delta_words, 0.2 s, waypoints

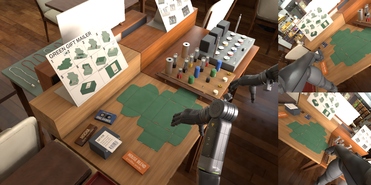R 502 824 809, 0 100 0, -79 0 61, 96, tips 15 -12 123, 21 106 124, 4 106 125, -13 107 122, -28 104 102. L 211 795 594, 0 100 0, 79 0 -61, 96, tips 23 8 125, 21 -107 124, 4 -108 125, -13 -107 121, -28 -104 102. Base. Camera 1858, 0 70 71, 100 0 0

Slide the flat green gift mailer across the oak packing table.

R right 0 tipaway 0 L right 0 tipaway 0 close 34t555422471i505467477m500468489r497480491l494491493 B500500500
